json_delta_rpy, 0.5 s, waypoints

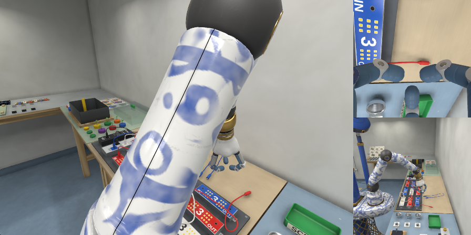R 522 122 140, 25 -3 -97, 91 -32 25, 21, tips 0 -19 133, 16 10 132, -16 9 132. Base. Camera 46 -135 538, 62 69 -37, 75 -66 1

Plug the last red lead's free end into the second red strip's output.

{"arm": {"position": {"x": 79.0, "y": -54.1, "z": -65.0}, "rotation": {"roll": 17.2, "pitch": -6.4, "yaw": -43.5}, "thumb": {"thumb_x": 0.0, "thumb_y": -0.4, "thumb_z": -0.3}, "index": {"index_x": -0.3, "index_y": -0.5, "index_z": 0.0}, "middle": {"middle_x": 0.3, "middle_y": 0.0, "middle_z": -0.1}}, "base": {"forward": 0.1, "left": 0.2, "turn_left": 0.0}}
